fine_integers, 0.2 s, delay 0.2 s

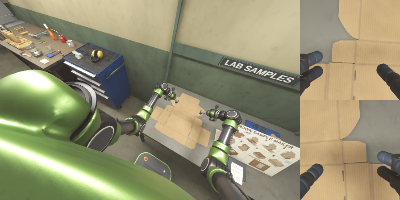R 653 -193 178, 33 9 -94, 3 -100 -8, 75, tips 0 -47 146, 12 46 147, -12 46 147. L 653 127 178, 32 -9 -94, -2 -100 8, 75, tips 0 47 146, 12 -46 147, -12 -46 147. Base. Head 30 56. Camera 97 36 962, 48 28 -83, 50 -86 0
65252,-19327,17783,-30148,-219,-5081,7544,0,-4678,14562,1152,4577,14665,-1151,4576,14665,65268,12735,17849,30129,-161,4989,7531,0,4668,14553,1151,-4573,14660,-1152,-4573,14660,0,0,0,5270,9730

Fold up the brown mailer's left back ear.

65229,-19314,13267,-30147,-224,-5080,7602,0,-4706,14561,1151,4543,14663,-1151,4544,14663,65268,12715,13348,30131,-163,4993,7569,0,4692,14553,1151,-4597,14700,-1152,-4596,14700,-6,-4,0,5270,9730
